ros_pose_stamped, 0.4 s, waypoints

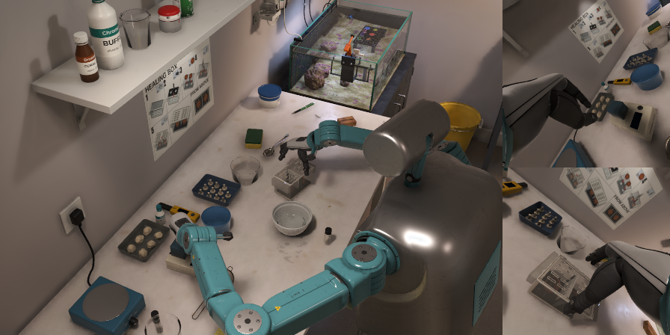R 596 -222 109, 10 0 -100, 99 -8 10, 96, tips 15 -10 123, 21 103 125, 4 104 125. L 598 328 198, 31 -12 -94, -89 32 -33, 6, tips 15 -32 124, 15 -62 125, 6 -43 74. Base. Camera -202 1004 1288, 49 -60 -63, -79 -62 -2
right_pose: {position: {x: 0.5960, y: -0.2217, z: 0.1090}, orientation: {x: 0.732, y: 0.679, z: 0.038, w: 0.033}}
right_gripper: {position: 0.0960}
right_thumb: {thumb_x: 0.0149, thumb_y: -0.0102, thumb_z: 0.1233}
right_index: {index_x: 0.0210, index_y: 0.1026, index_z: 0.1253}
right_middle: {middle_x: 0.0037, middle_y: 0.1044, middle_z: 0.1249}
left_pose: {position: {x: 0.5982, y: 0.3276, z: 0.1976}, orientation: {x: -0.565, y: 0.808, z: -0.138, w: 0.096}}
left_gripper: {position: 0.0057}
left_thumb: {thumb_x: 0.0148, thumb_y: -0.0320, thumb_z: 0.1242}
left_index: {index_x: 0.0153, index_y: -0.0618, index_z: 0.1252}
left_middle: {middle_x: 0.0063, middle_y: -0.0434, middle_z: 0.0738}
base: {forward: 0.0000, left: 0.0000, turn_left: 0.000}

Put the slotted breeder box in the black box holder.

right_pose: {position: {x: 0.5936, y: -0.2212, z: 0.0652}, orientation: {x: 0.730, y: 0.678, z: 0.059, w: 0.064}}
right_thumb: {thumb_x: 0.0151, thumb_y: -0.0106, thumb_z: 0.1232}
right_index: {index_x: 0.0210, index_y: 0.1040, index_z: 0.1248}
right_middle: {middle_x: 0.0037, middle_y: 0.1048, middle_z: 0.1248}
left_pose: {position: {x: 0.5983, y: 0.3276, z: 0.1975}, orientation: {x: -0.565, y: 0.808, z: -0.138, w: 0.096}}
left_gripper: {position: 0.0051}
left_thumb: {thumb_x: 0.0148, thumb_y: -0.0327, thumb_z: 0.1240}
left_index: {index_x: 0.0152, index_y: -0.0615, index_z: 0.1251}
left_middle: {middle_x: 0.0067, middle_y: -0.0431, middle_z: 0.0739}
base: {forward: 0.0000, left: -0.0002, turn_left: 0.000}
